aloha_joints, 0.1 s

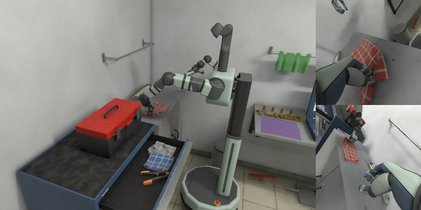R joints 147 110 62 138 71 -8 -87, 364 -306 1076, 17 12 -98, 80 56 20, 22, tips 13 22 104, 18 57 105, 3 56 105, -11 57 103. L joints 106 8 5 67 -39 -39 -75, 543 105 914, 0 0 -100, 9 100 0, 0, tips 11 -31 106, 17 -43 106, 4 -41 106, -10 -38 102. Torso joints 798. Base. Camera -22 1515 1734, 30 -85 -44, -94 -35 2
[1.848, 0.136, 0.088, 1.171, -0.686, -0.682, -1.314, 0.00, 0.011, -0.031, 0.106, 0.017, -0.043, 0.106, 0.004, -0.041, 0.106, -0.010, -0.038, 0.102, 2.569, 1.916, 1.084, 2.412, 1.248, -0.148, -1.510, 0.27, 0.013, 0.022, 0.104, 0.018, 0.057, 0.105, 0.003, 0.056, 0.105, -0.011, 0.057, 0.103, 0.798, 0.000, 0.000, 0.000]

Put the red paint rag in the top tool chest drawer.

[1.869, 0.134, 0.088, 1.185, -0.687, -0.685, -1.306, 0.00, 0.016, -0.059, 0.094, 0.016, -0.027, 0.098, 0.004, -0.033, 0.101, -0.010, -0.039, 0.102, 2.569, 1.918, 1.087, 2.414, 1.250, -0.149, -1.510, 0.27, 0.013, 0.022, 0.104, 0.018, 0.057, 0.105, 0.003, 0.056, 0.105, -0.011, 0.056, 0.103, 0.798, 0.000, 0.000, 0.000]
